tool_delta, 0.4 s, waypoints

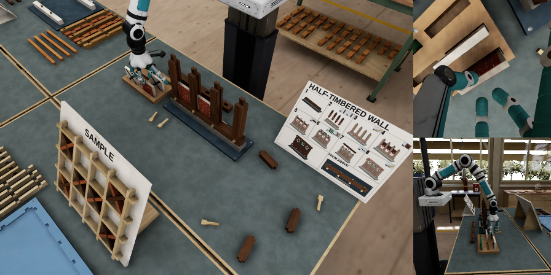R -297 886 1002, 0 100 0, -69 0 -73, 28, tips 0 -22 146, 112 -36 130, 13 18 147, -13 18 147, -113 -36 130. Base. Camera 1007, -1 81 59, 100 1 0

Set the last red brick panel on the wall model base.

R501499540499501500501t500499500i501500499m500500500r500500500l500500500
